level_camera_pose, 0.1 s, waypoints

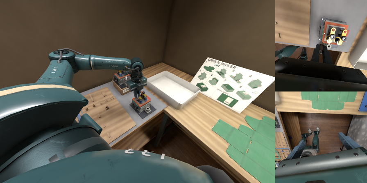R 452 89 -8, 0 100 0, 79 0 -62, 110. L -2 415 424, 1 100 0, 84 -1 54, 11. Base. Head 38 42. Camera 582, 0 67 74, 100 0 0
R613522248500600500579500438110 L499604356501600500584499554011 B500500500 E500500

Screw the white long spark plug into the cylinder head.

L510606355501600501558499582006 B499500500 E499500
